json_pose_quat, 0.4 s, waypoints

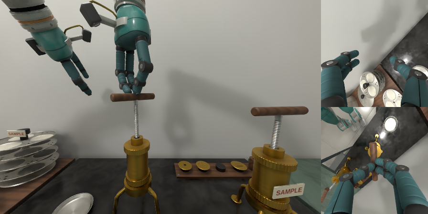R 406 151 298, 1 -2 -100, 47 89 -1, 0, tips 0 -8 143, 12 9 146, -12 9 146. L 457 363 322, 68 19 -71, -40 -71 -58, 71, tips 0 45 145, 12 -43 146, -12 -44 147. Camera 196 28 291, 95 29 -14, 29 -96 0
{"right": {"position": [0.406, 0.151, 0.298], "rotation": [0.009, 0.239, 0.971, -0.008], "gripper": 0.000, "thumb": [0.000, -0.008, 0.143], "index": [0.012, 0.009, 0.146], "middle": [-0.012, 0.009, 0.146]}, "left": {"position": [0.457, 0.363, 0.322], "rotation": [0.220, -0.872, 0.307, -0.311], "gripper": 0.071, "thumb": [0.000, 0.045, 0.145], "index": [0.012, -0.043, 0.146], "middle": [-0.012, -0.044, 0.147]}}

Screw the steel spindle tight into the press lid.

{"right": {"position": [0.405, 0.150, 0.300], "rotation": [0.009, 0.075, 0.997, -0.013], "thumb": [0.000, -0.007, 0.144], "index": [0.012, 0.005, 0.145], "middle": [-0.012, 0.007, 0.145]}, "left": {"position": [0.457, 0.362, 0.321], "gripper": 0.072, "index": [0.012, -0.044, 0.146]}}
